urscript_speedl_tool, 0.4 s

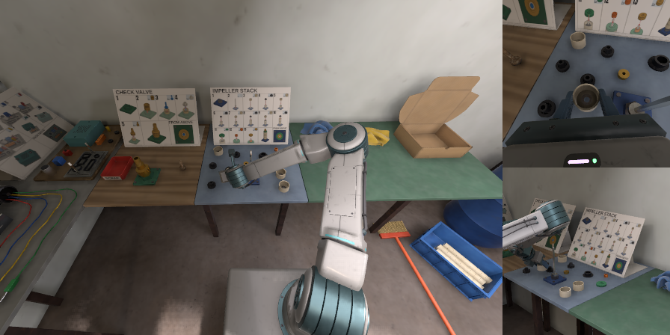R -96 672 583, -23 69 68, 94 0 33, 46. Camera 1526, 0 74 67, 100 0 0

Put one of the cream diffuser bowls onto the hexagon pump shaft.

speedl(in_tool([0.127, 0.028, -0.165, -0.02, 0.00, 0.02]), a=5)
rq_move(170)
